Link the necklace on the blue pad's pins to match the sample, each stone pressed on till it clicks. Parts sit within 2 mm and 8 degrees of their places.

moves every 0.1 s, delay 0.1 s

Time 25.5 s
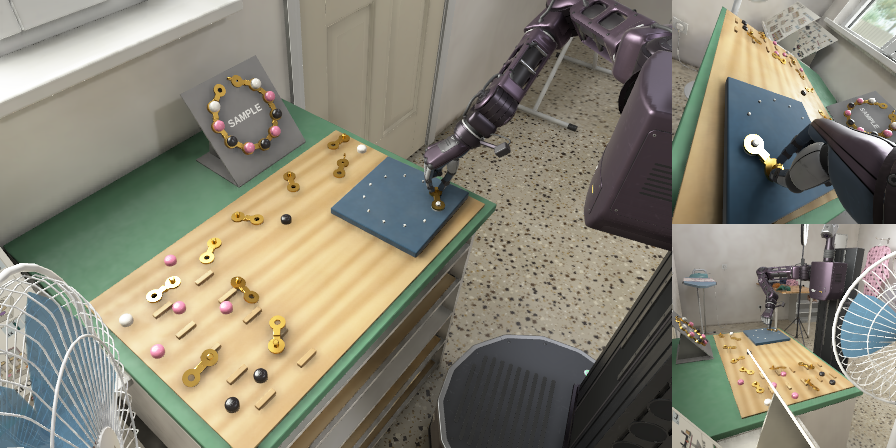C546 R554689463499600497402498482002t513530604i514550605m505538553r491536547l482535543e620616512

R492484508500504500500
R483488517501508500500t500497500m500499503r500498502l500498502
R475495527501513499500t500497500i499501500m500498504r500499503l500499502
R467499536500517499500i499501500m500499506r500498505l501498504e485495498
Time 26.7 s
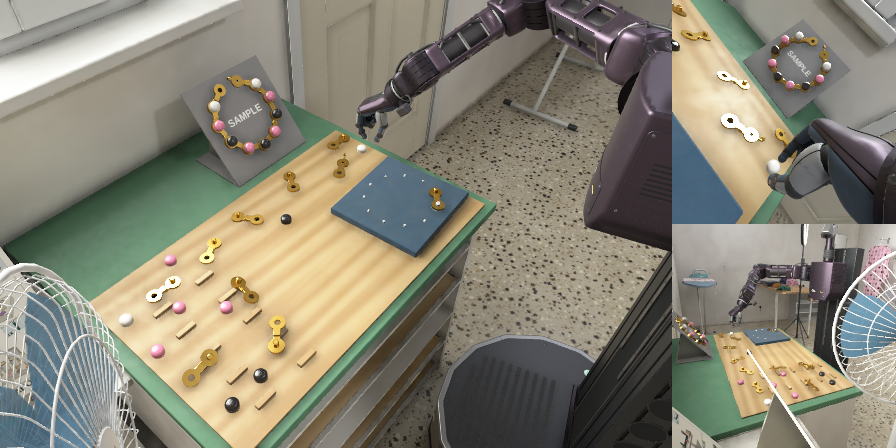C546 R519684503500600499410501544008t512524604i513555605m505536562r491534555l481533549e601610508

R467506536501517500500r500499501
R477509526502513500500
R486511516502508500500l500499501
R494511507
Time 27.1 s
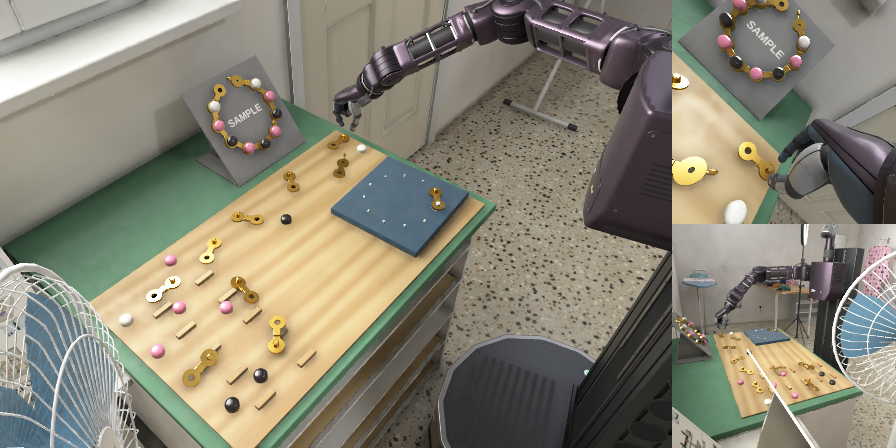C546 R507687516500600499421501561009t512524604i513555605m505537562r491534556l482533549e588614501

R498509502
R500507500
R500504499
R500502499
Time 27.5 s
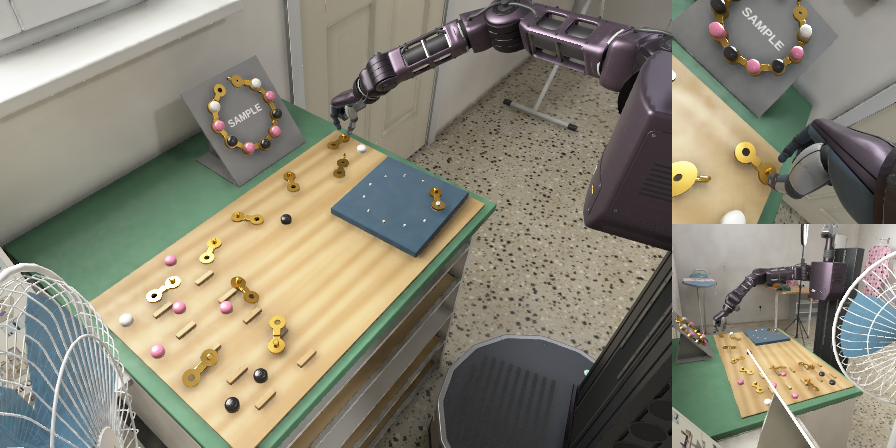C546 R506691517500600500422500563009t512524604i513555605m505537562r491533556l482532550e586618499

hold
hold
hold
R501502499
R501505499500501500500
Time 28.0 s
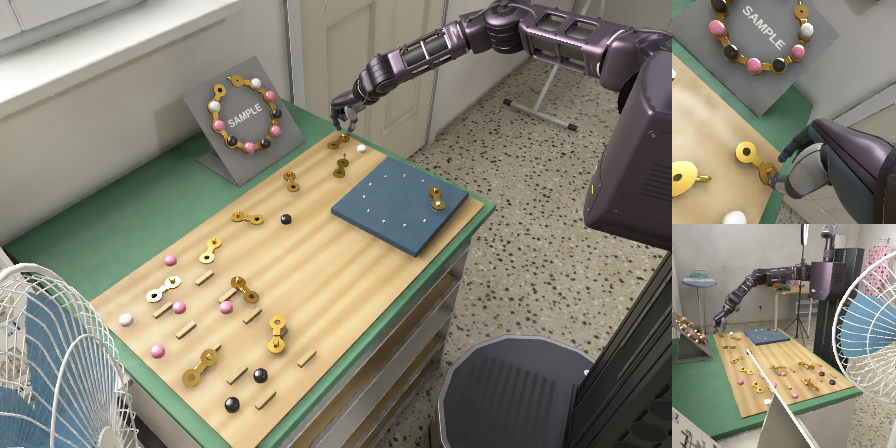C546 R506691517500600500422500562009t512524604i513555605m505537562r491533556l482532550e586618499

R501507499
R501507498t500505500i501495500
R500505499
R500502499t500505500i501495500
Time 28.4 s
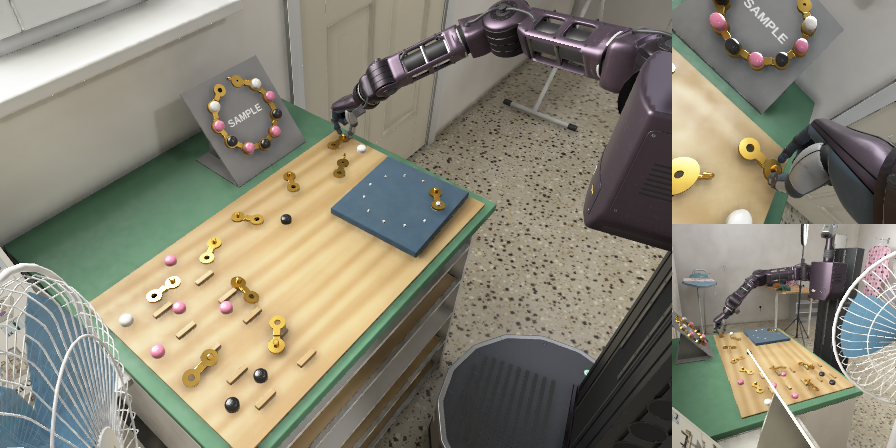C546 R506694517500600500422500563004t513527604i513551605m505537562r491533556l482532550e585620498

Rt500504500i500495500
Ri500495500
Rt500502499i500497499
R501500499t501507498i501493497m500500499r500501498l501500499
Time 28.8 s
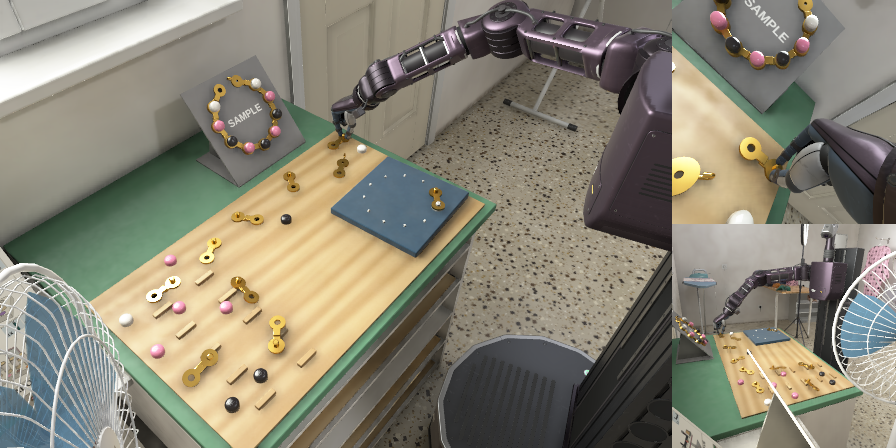C546 R506694517500600500422500563001t512529605i513549606m505537562r491533556l482532550e585620498

Rt501512496i502489495m500500497r500500497l501500498
Rt501512496
R500498499t501512496i502489496m500500497r500500498l501500498
R500493499m500500497r500500498l501500498
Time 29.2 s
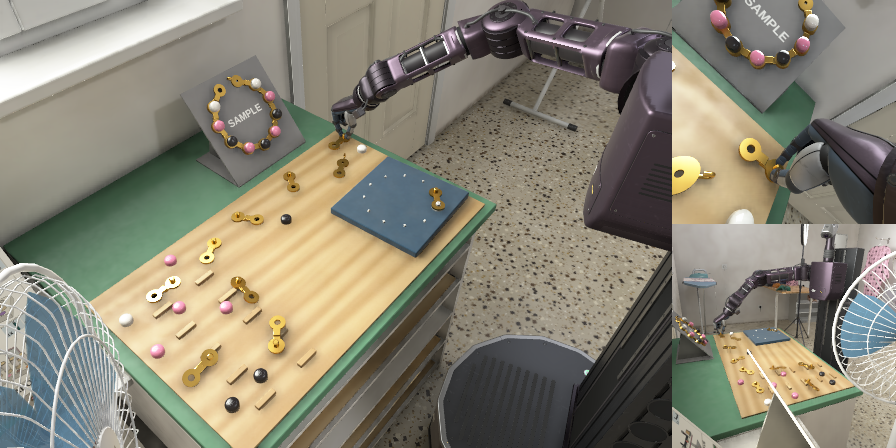C546 R506695517500600500422500563000t512530604i514547605m505537559r491534553l483533548e585620498

R501486499r500500498e502488503
R503477497500498500500t502511496m500500497r500500498l500500498
R505471494500496500500
R510476489500492500500i502490496m500500498r500500498l500500498
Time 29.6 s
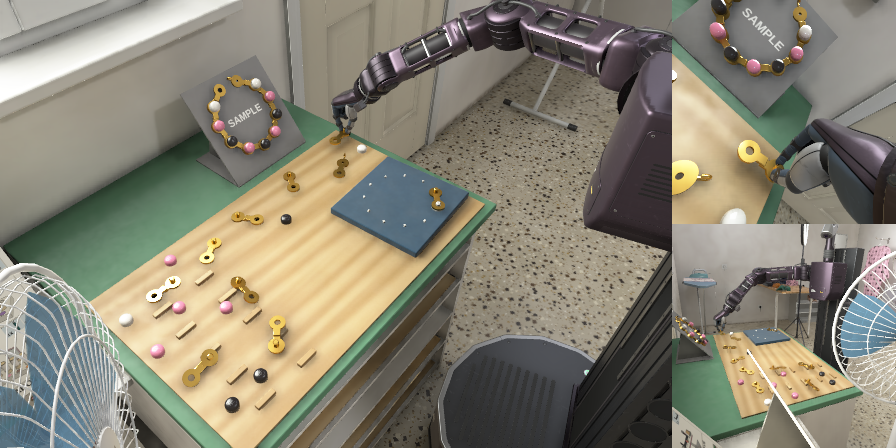C546 R507689517500600500422500562000t512531604i514548605m505537556r492533551l483533546e586617499

R515486484500488500500t502510497m500500498r500501498
R520495479500484500500m500500498r500501498l500501498
R523498475500482500500
R524500473499480500500
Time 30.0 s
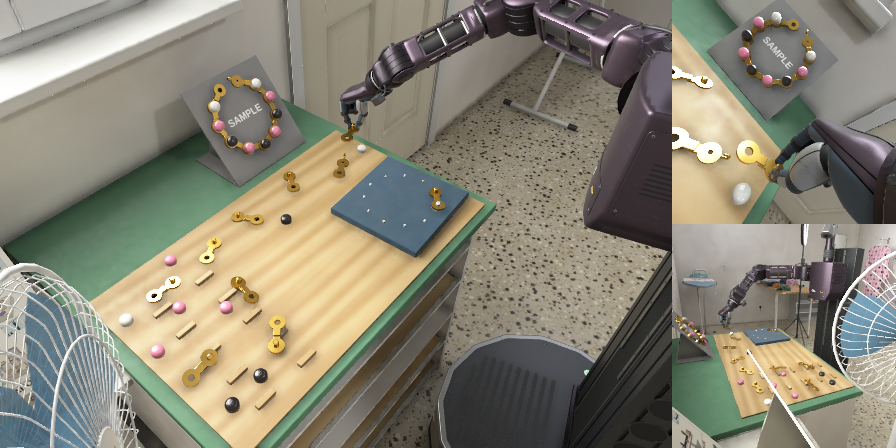C546 R513684511500600501412500548000t512530604i515547605m506537554r492534549l482533544e593612504

R524499472499480500500m500501499r500501499l500501499e523493510
R525499473500480500500
R525499473500480500500
R525500473499480500500
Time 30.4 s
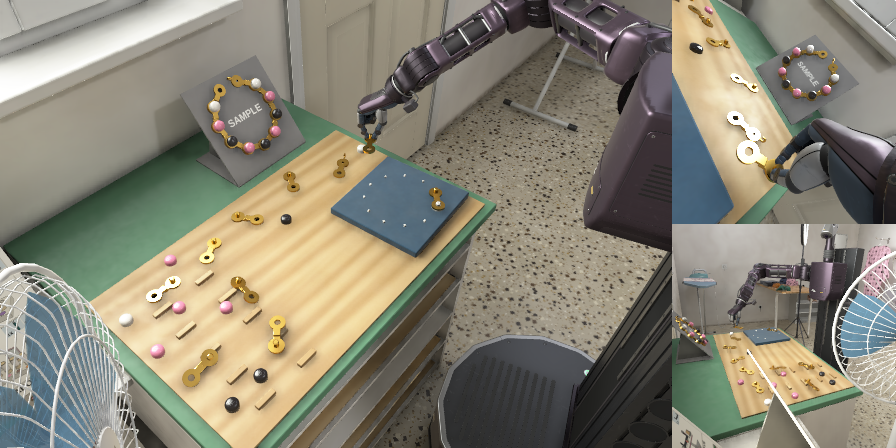C546 R523684499499600501402499520000t512530604i515547605m506538553r492535548l482534543e605609509

R525500473499479499500i500490497r500501499l500501500
R524500473500480499500
R524500473500480500500
R525500473500480500500e518502504
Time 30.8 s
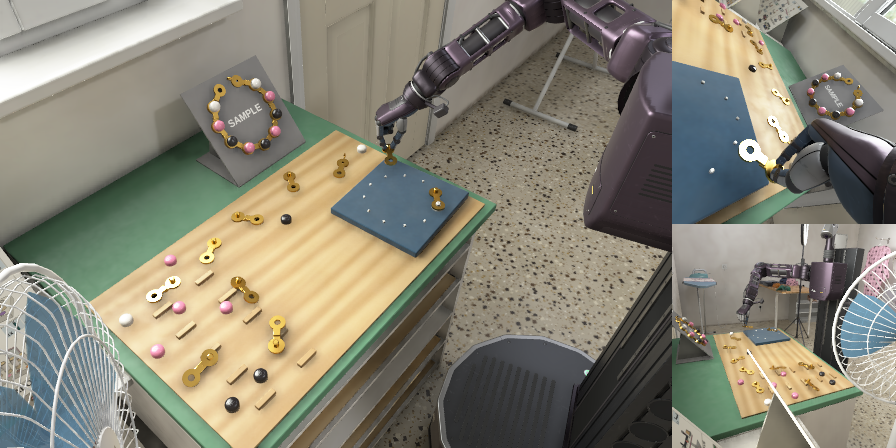C546 R533684489500600501400500492000t513531604i513548606m506538553r492536547l482535543e612608511

R525500473499480500500e517504504
R525500473499480499500e515504503
R524501473500480499500
R522500475500482500500
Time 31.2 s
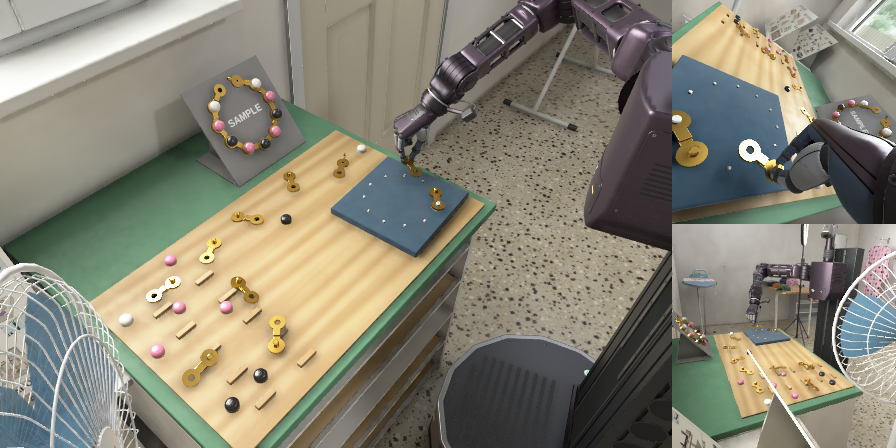C546 R542684480500600500405500469000t513531604i513548606m506538553r492536547l481535543e617609512

R519501478500484500500e510503500
R514502484499489500500e508504501
R509502489499493499500e503504500
R504502495500497500500
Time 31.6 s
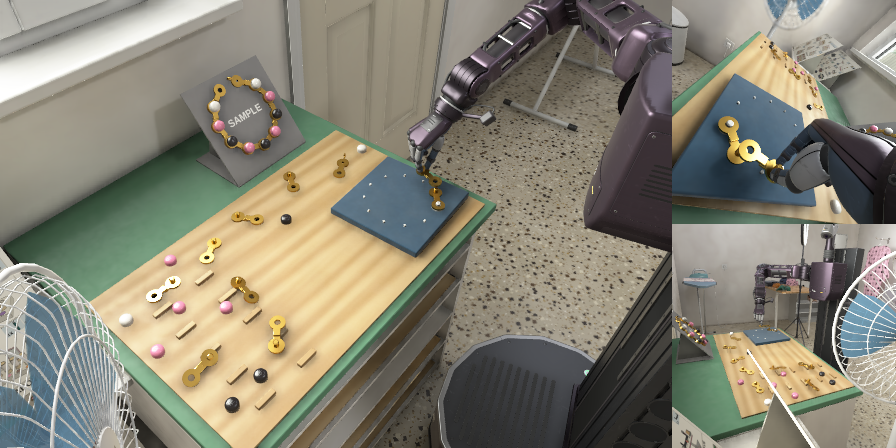C546 R548684473499600500413499451000t513531604i513548606m506538553r492536547l481535543e621610512

R501502497500498500500
R500501499
hold
R500500499
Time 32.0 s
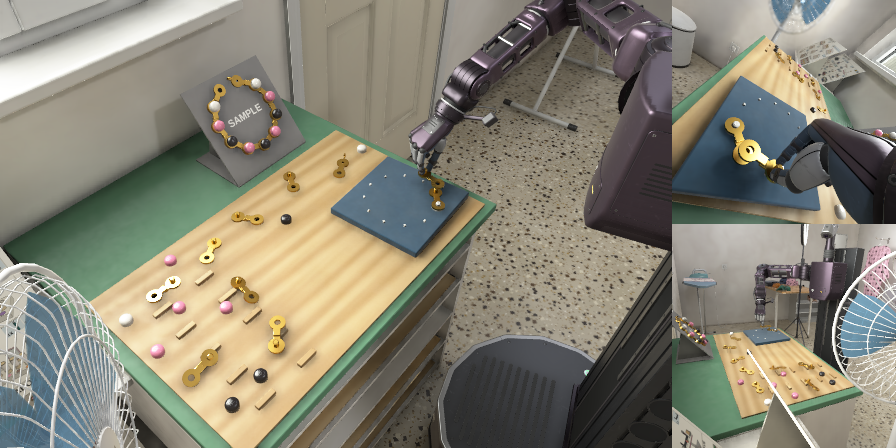C546 R549685472499600500414499449000t513531604i513548606m506538553r492536547l481535543e621611512

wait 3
R500500499500501500500
R500501498499503500500
R499502498498505499500
R499503498
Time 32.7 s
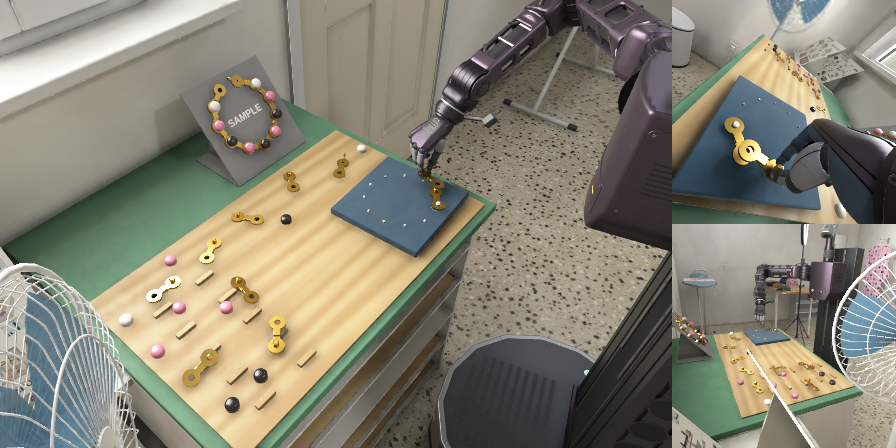C546 R549685472499600499413499450000t513531604i513548606m506538553r492536547l481535543e621611512

R500505499
R500505499
R500505499
R500505499
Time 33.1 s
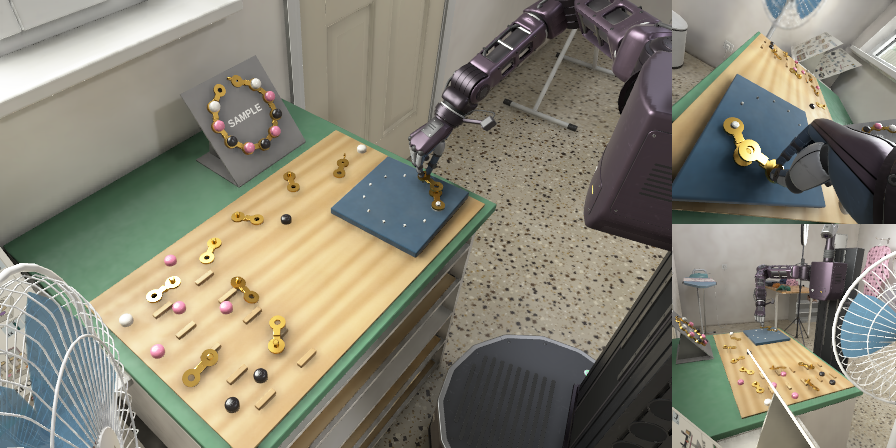C546 R549687472500600498412499453000t513531604i513548606m506538553r492536547l481535543e620612512

R501505499
R501505499
R500504499
R500504499
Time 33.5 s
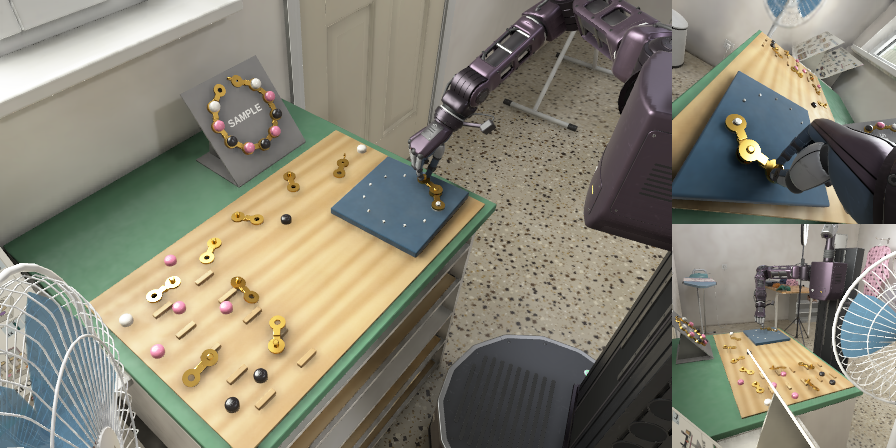C546 R549689472500600498412499453000t513531604i513548606m506538553r492536547l481535543e620613512

R500504499
R500503499
hold
hold
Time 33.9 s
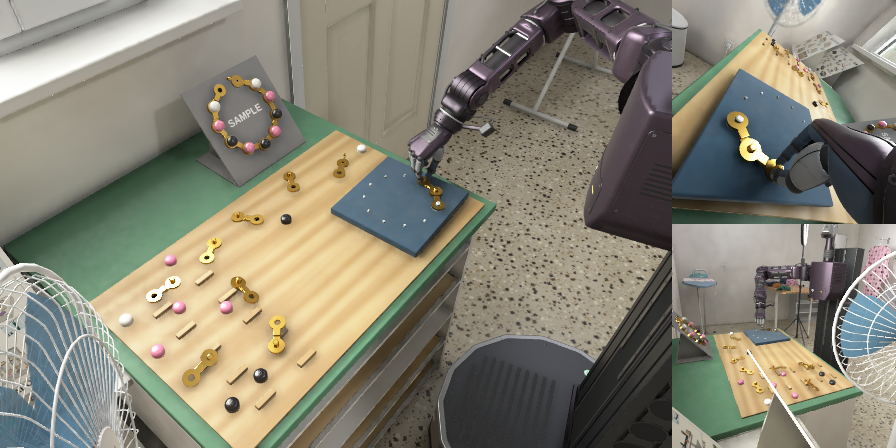C546 R549691472500600498412499453000t513530604i513548606m506538553r492536547l481535543e619614512

Rt501505498i501495498
R500499499t500501500i500500501
R500494499t500498500i500502500
R500488499t500496500i499504499
R500480499t500494500i499506499m500500502r500500501l500500501
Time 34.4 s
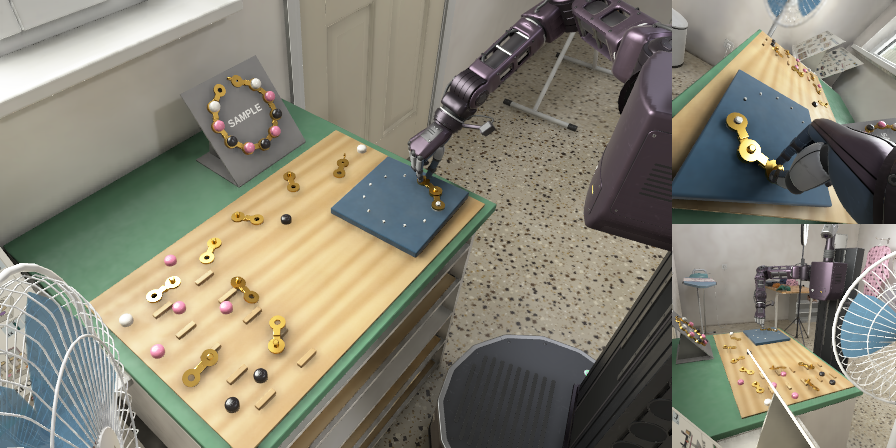C546 R549689472500600498412499453004t512528604i513550606m506538553r492536547l481535543e620613512

R500477498501500500500t500495500m500499505r500497503l501497503
R500483498502500500500t500498500m500499504r500498505l500499503
R500491498502500500500m500499505r500499503l501499505
Rm500501503r500500502
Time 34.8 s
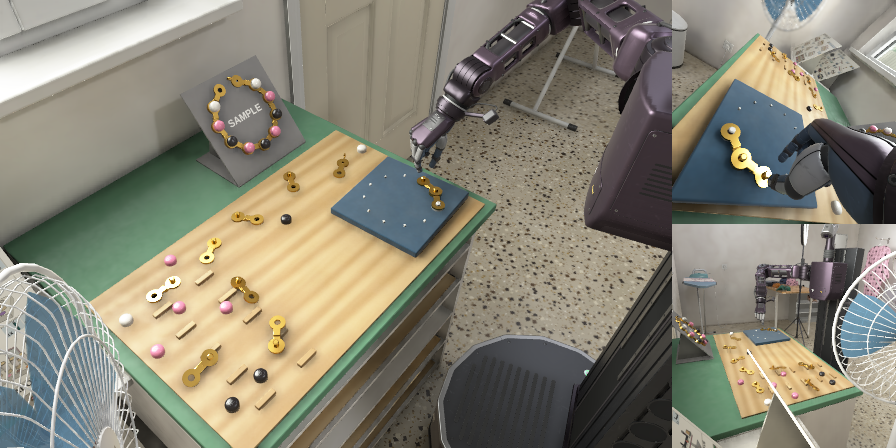C546 R549682472500600500412500453010t512524604i512555606m506537558r492534551l482534546e622610512

R500499499501500500500i500499500m500501503r500501503l500499503
Rm500500502
R500500499r500500503l500500501
Rm500500501
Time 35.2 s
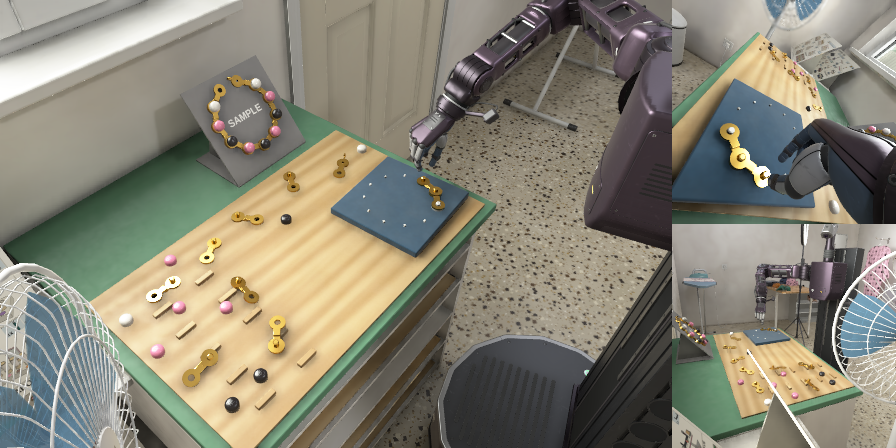C546 R549682472500600500412500453009t512524604i512555606m506537561r492534555l482533549e622610512

Rm499500501
hold
R500500499
Rm500500501
hold
R500500499
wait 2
B501503499
B503512498
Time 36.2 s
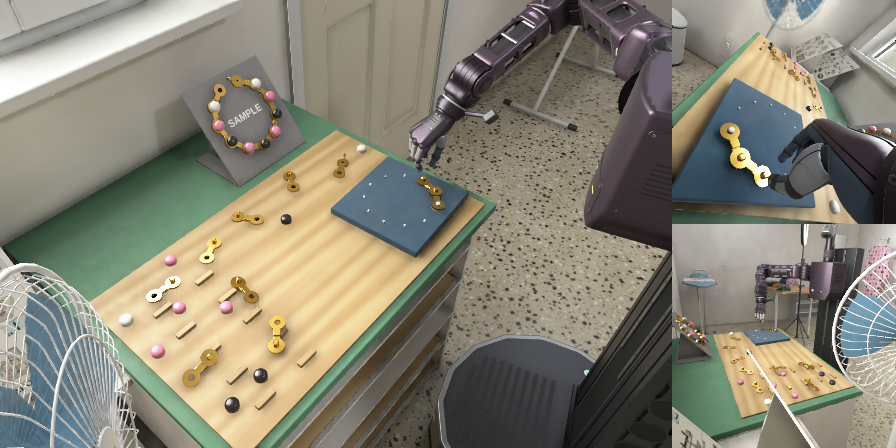C546 R549682472500600500412500453009t512524604i513554606m505537562r492534555l482533550e622611512

B506524495
B509537493
B512548491
B515555489
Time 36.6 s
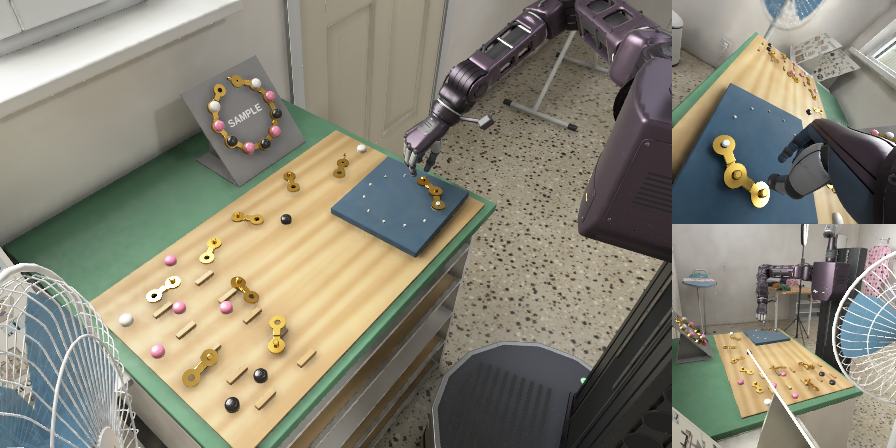C546 R543682464500600500411500455009t512524604i513554606m505537562r492534555l482533550e614611501

B516560488
B516562488
B516561488
B515557488
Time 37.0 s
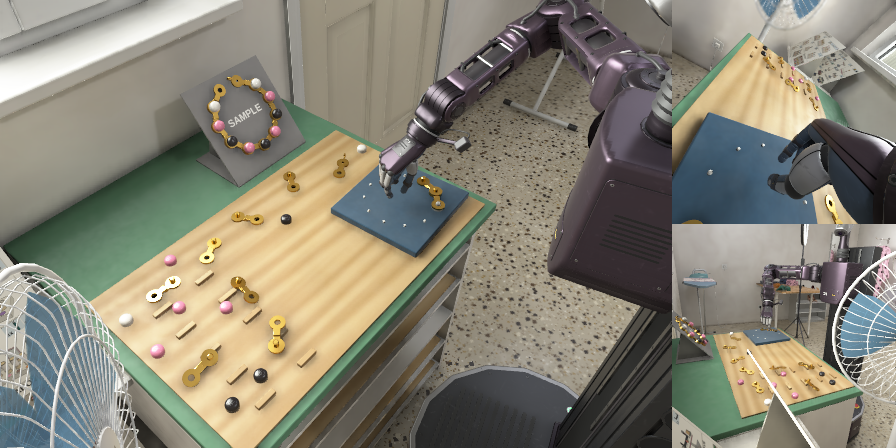C546 R528682446500600500409500458009t512524604i513554606m505537562r492534555l482533550e601611481

B513550490
B511541492
B508530494
B504517497
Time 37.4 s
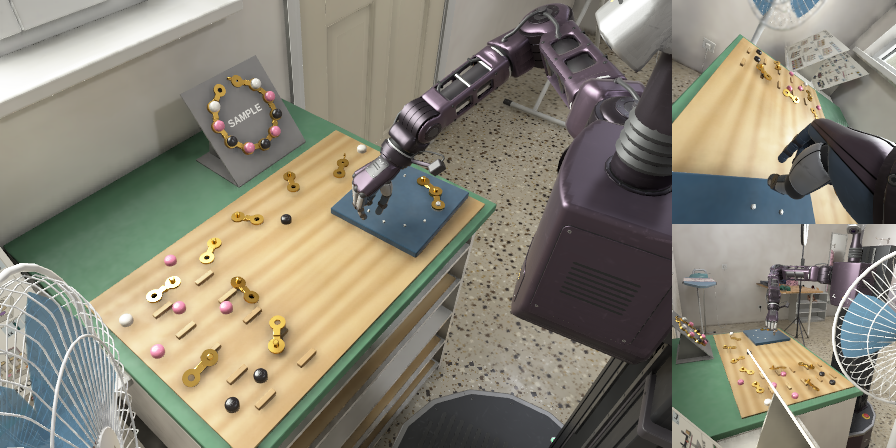C546 R516682433500600500408500460009t512524604i513554606m505537562r492534555l482533550e591611468

hold
hold
hold
hold
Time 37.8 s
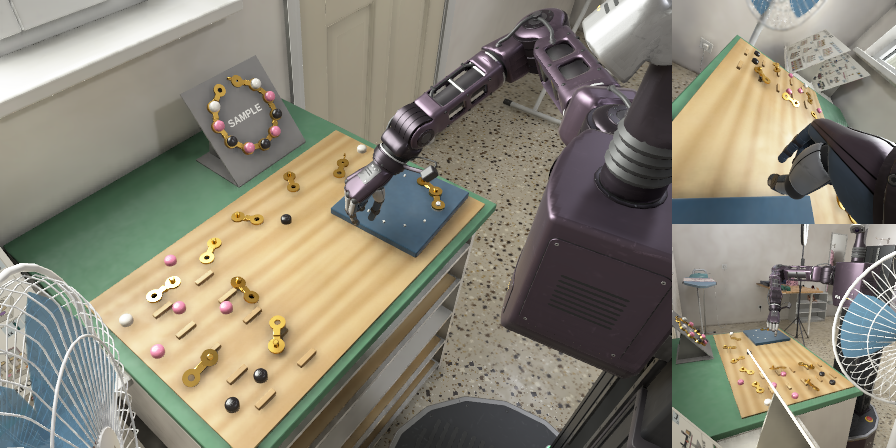C546 R515682432500600500408500461009t512524604i513554606m505537562r492534555l482533550e590611467

hold
hold
R500500499
hold
hold
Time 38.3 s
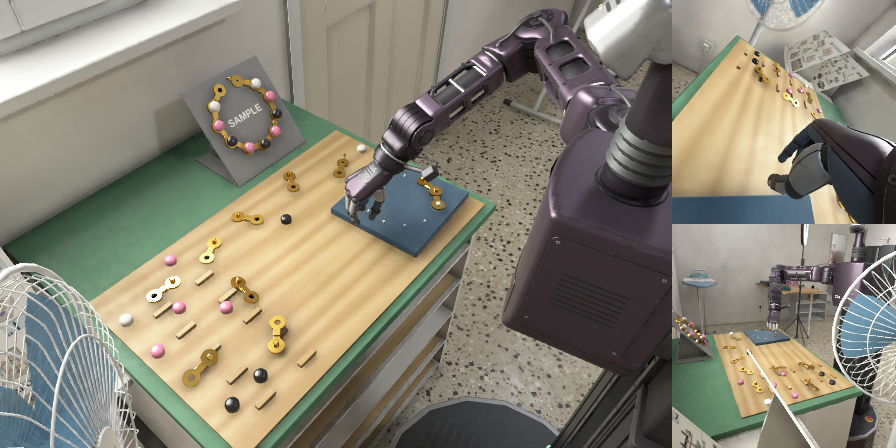C546 R515682432500600500408500461009t512524604i513554606m505537562r492534555l482533550e590611467

R495500499500502500500
R488500499500504500500
R476500498500508500500
R465499498500512500500
R455499498500516500500
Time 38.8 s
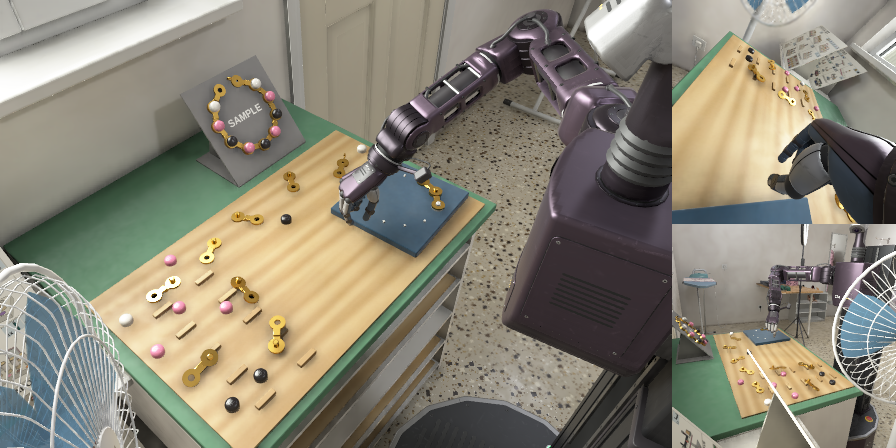C546 R508682432500600500406500467009t512524604i513554606m505537562r492534555l482533550e583612466

R449499498500518500500
R446500498501519501500
R445500498501520501500
R446500498501520501500e453506482
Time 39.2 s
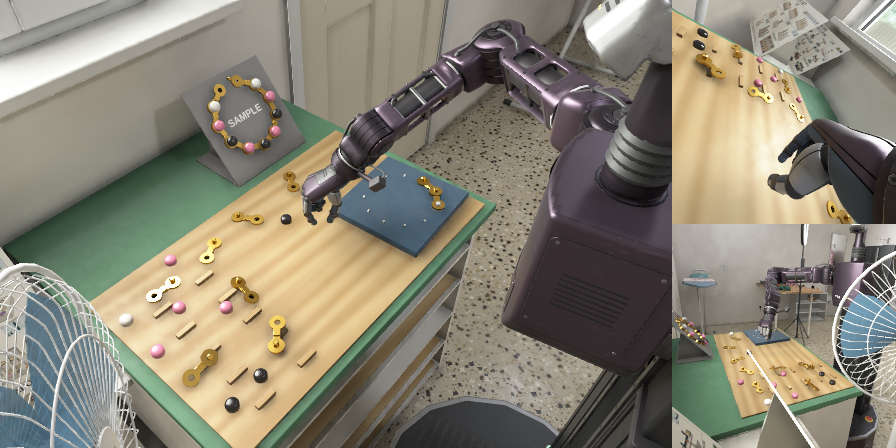C546 R491682431501600500401501487009t512524604i513554606m505537562r492534555l482533550e570615463

R446499498500520501500
R446499498500520501500
R446499498500520500500
R446500498501519500500
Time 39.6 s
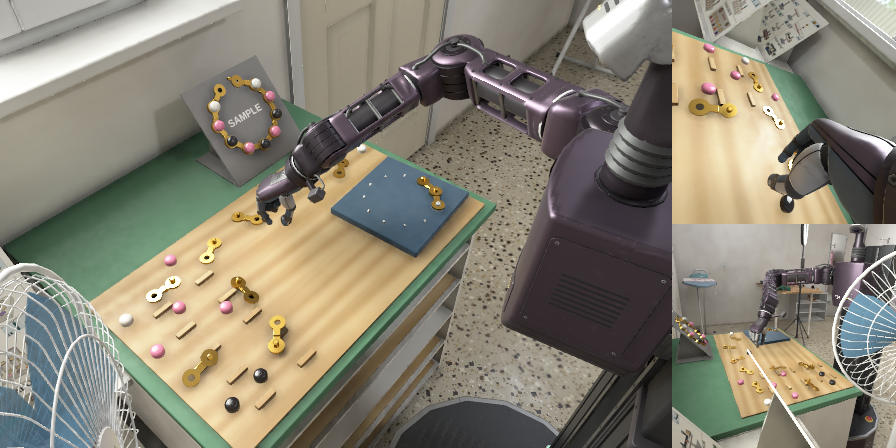C546 R470682431500600499401501514009t512524604i513554606m505537562r492534555l482533550e551618455

R447501498501519501500
R451505498501518501500
R457508498501516501500
R469511498501511501500
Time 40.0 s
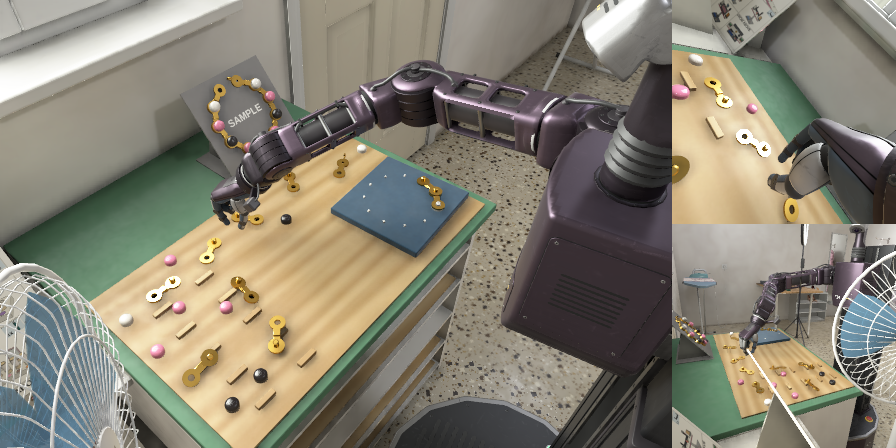C546 R447684430501600499409501541009t512524604i513554606m505537562r492534555l482533550e531623435

R481513499501507501500
R491513500
R497513500
R499509499
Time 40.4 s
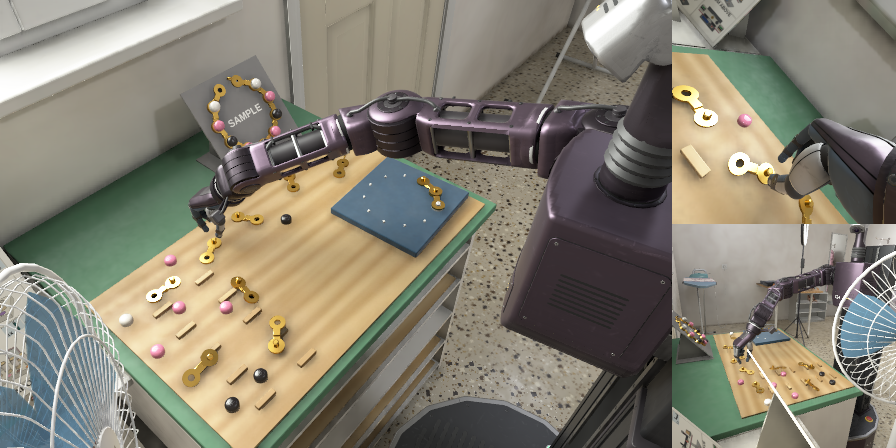C546 R440688430500600499413501549009t512524604i513554606m505537562r492534555l482533550e526626427

R500506499
hold
hold
hold
